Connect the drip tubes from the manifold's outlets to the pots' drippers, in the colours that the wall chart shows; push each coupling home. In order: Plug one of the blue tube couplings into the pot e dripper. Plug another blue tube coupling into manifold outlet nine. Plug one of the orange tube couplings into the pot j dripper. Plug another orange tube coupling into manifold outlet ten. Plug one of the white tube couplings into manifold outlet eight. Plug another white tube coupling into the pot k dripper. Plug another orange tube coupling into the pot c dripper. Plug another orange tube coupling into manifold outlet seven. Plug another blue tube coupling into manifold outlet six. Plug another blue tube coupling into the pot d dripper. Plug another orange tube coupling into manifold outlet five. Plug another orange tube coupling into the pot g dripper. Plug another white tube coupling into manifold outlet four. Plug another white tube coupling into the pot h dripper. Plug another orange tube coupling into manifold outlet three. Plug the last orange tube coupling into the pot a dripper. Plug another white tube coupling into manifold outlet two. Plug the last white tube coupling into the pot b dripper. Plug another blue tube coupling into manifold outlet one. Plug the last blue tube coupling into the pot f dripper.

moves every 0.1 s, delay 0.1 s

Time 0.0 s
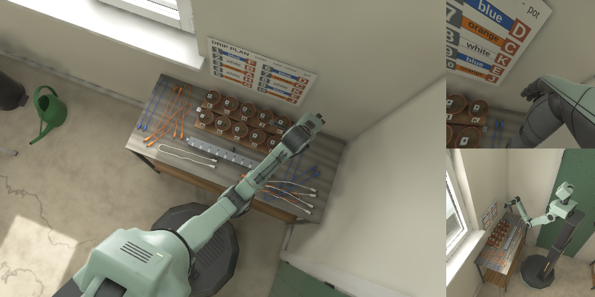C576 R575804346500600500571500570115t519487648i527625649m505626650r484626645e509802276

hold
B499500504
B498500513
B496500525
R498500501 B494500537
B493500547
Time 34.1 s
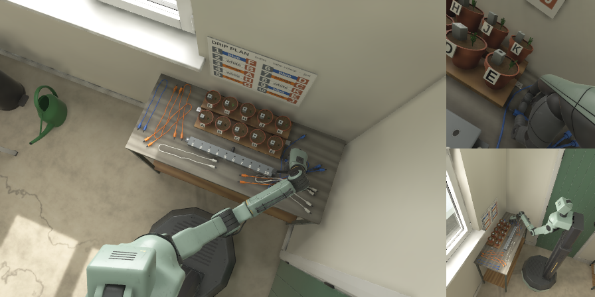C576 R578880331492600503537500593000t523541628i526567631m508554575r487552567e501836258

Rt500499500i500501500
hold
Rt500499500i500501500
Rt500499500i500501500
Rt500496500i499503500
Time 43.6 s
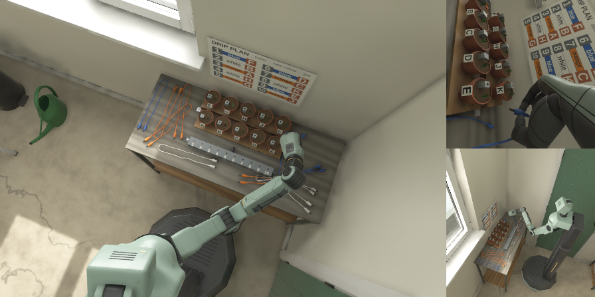C576 R577837343551579533464485592001t522541628i525568630m508554576r487552567e501835260

R483498507507498484500
R482501506507498484500
R481504506507498484500t500505498
R480509507506499484500t501506497i501495497
R479513507506499484500t501507497i501494497
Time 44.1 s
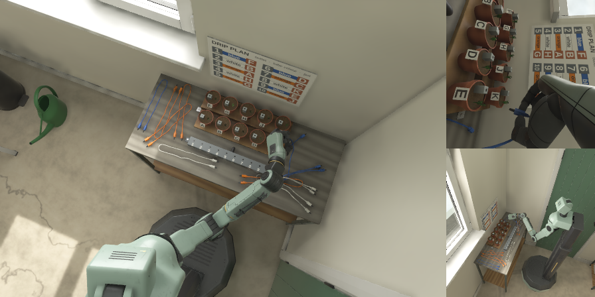C576 R568836348571556544457485589001t522540629i525568630m508554576r487552567e484845253

R481516505505499485500t501508497i501493497
R483517504504499487500t501509496i501492496
R486515503503499491500
R490512502502500494500
R495507501501500497500
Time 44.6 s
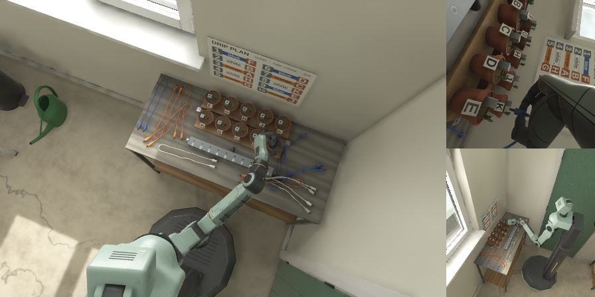C576 R559843350581535548453489587000t522541628i525568630m508554576r487552567e468850245

Rt500506498i501495498
Rt500503499i501497499
hold
hold
Rr500500501
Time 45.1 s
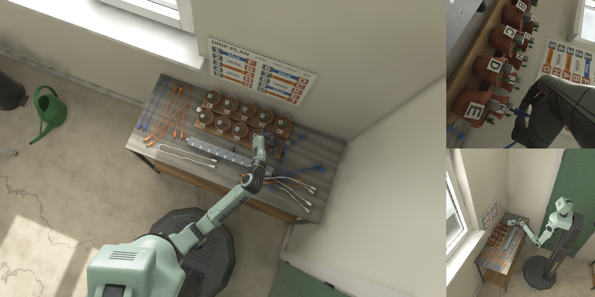C576 R558844350581533548452490587001t522540628i525568631m508554576r487552567e467851244

hold
hold
hold
hold
hold
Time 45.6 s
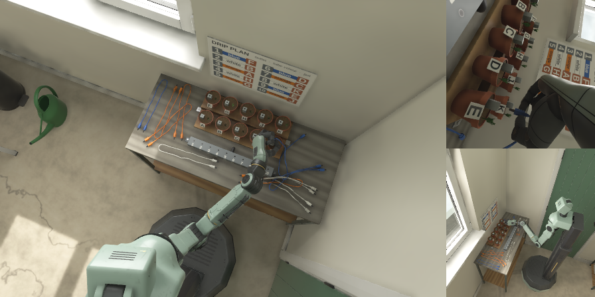C576 R558844350581533548452490587001t522540628i525568631m508554576r487552568e467851244

hold
hold
hold
hold
R500505501499500499500
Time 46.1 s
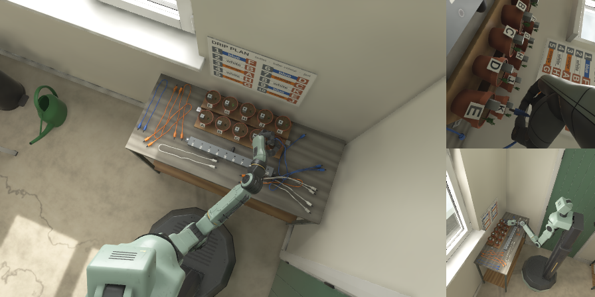C576 R558844350581533548452490587001t522540628i525568631m508554576r487552568e467851244

R501509501
R501511500499500500500
R501511500
R501510500499500500500
R500508500
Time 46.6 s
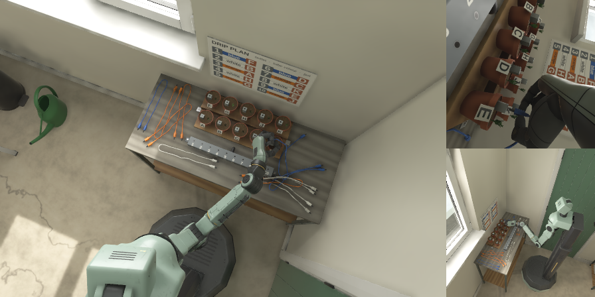C576 R559849351581534548452491587001t522540628i525568631m508554576r487552568e466851243

hold
hold
Rt501505498i500495498
Rt501506497i500494497
Rt502507497i501494497
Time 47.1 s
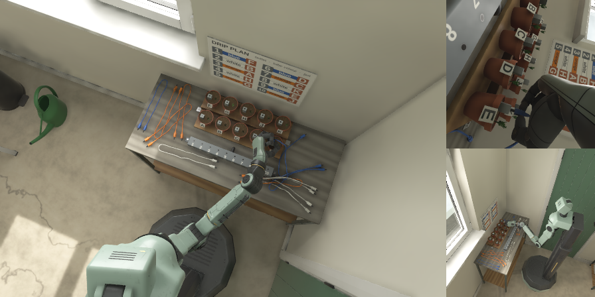C576 R559850351581534548452492587001t522541628i525568631m508554576r487552568e466851243

Rt502510496i502491495r500499500
Rt503517491i504484490m500500502r500499501
Rt504524486i505478485m500500501
hold
R500501500i505478485m500500499r500500499
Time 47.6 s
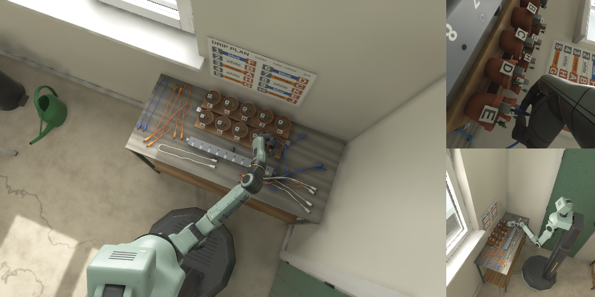C576 R559851351581534548452492587000t522543627i525567630m508554577r487551569e466851243

R500503499t504521489i505479487
R501505499i505478486
R501508499t504522488i505477485
R502511498
R502514498
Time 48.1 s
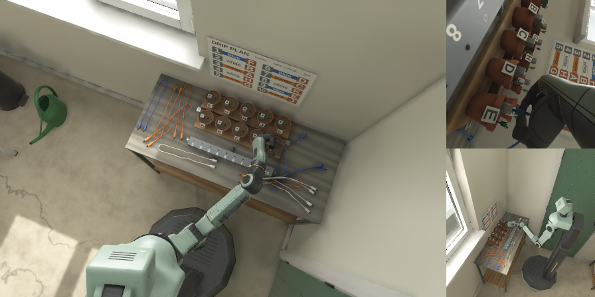C576 R559852351581533548452491587000t521543626i525568630m508554576r487551568e466851243

R501516498
R500514498
R499513498
hold
hold
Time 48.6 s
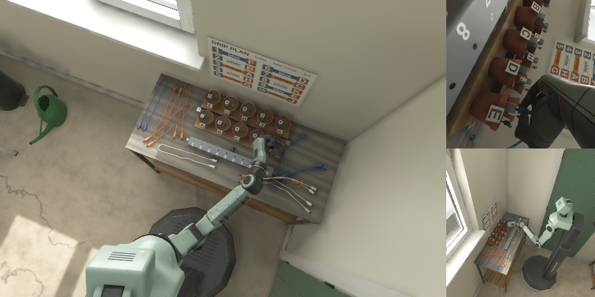C576 R560853350581533548453491588000t519547624i524568631m508554576r487551568e466851243

R497513498
R495513497t507518493i506475483
R496513496
R498513497
R498513500t507518491i506473481
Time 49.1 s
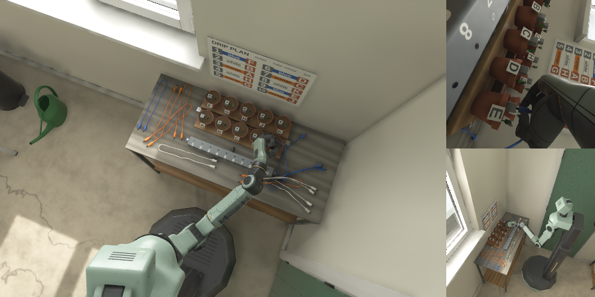C576 R560853350582533548453490588000t518549624i524569632m508554576r487551568e466851243

R498513502
hold
R495511499
Rt508519491i506476481
R492510497
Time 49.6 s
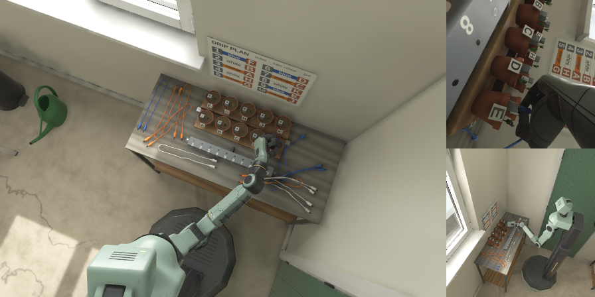C576 R561854351582533547453491588000t518549624i525564632m508554575r487551568e467851243

hold
R493510497t507520490i506476480
hold
hold
R492506499
R491503501t508519490i506476481
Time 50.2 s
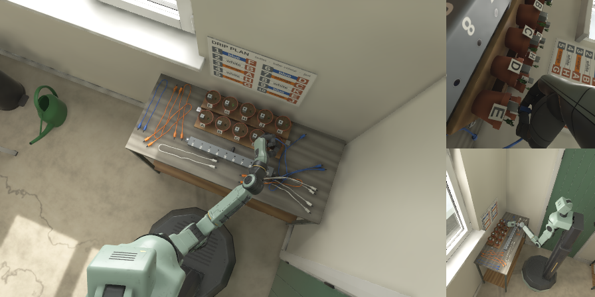C576 R561854351582533547453491588000t518550625i525565633m508555576r487551568e466851243

Rt506512494i504483486m500500502r500499502
Rt505498500i501499494m500498508r500497507
Rt503489503i499510497m500499509r500497509
Rt503488503i499511497m500499508r500498508
Rt503490502i499509498m500500505r500500506
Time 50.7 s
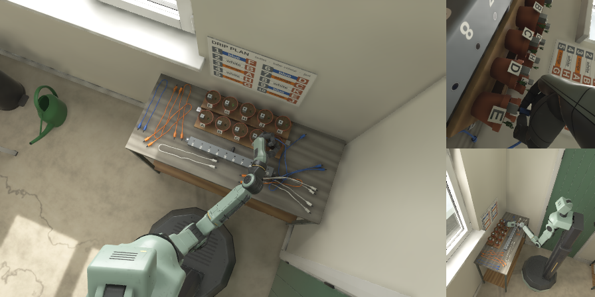C576 R559855351581534548452492587004t521540628i524573630m508553584r487548576e465851243

R499499499t502494501i499504500m500500503
Rt501497501m500500505
Rt500498500i500502500
R497497499
R493494496t499500500
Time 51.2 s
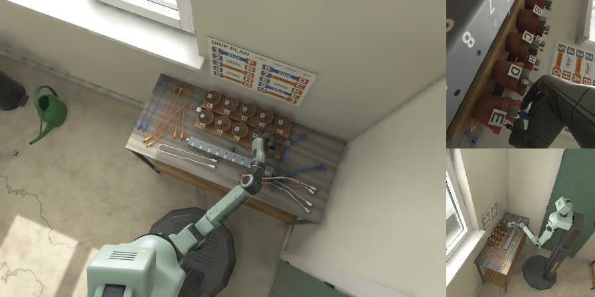C576 R559854351581534548452492587012t523534629i523578630m508553589r487548580e465851242

R489491494i500500501
R487489492
R488489493
R491490494
R495495497
